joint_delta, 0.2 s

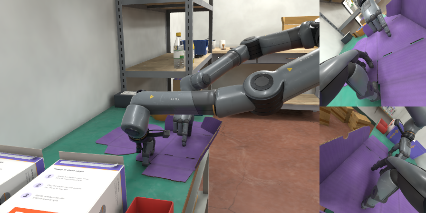R joints 70 36 -82 81 101 -40 -35, 588 28 777, 1 0 -100, 13 99 1, 59, tips 14 -4 124, 28 99 125, 6 44 74, -13 41 66. L joints 53 31 -31 41 93 -72 -79, 679 218 762, 3 -12 -99, -22 97 -12, 24, tips 17 -18 107, 26 -74 109, 6 -44 75, -13 -40 67. Torso joints 609. Base. Camera 365 1070 1199, 29 -92 -27, -96 -29 -3

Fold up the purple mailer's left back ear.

R486497502490508502482501t503499500i500498500m500500499r500500500 L506493501481502500490499t501499501i500501500m500500500r500501500 T499 B500500500
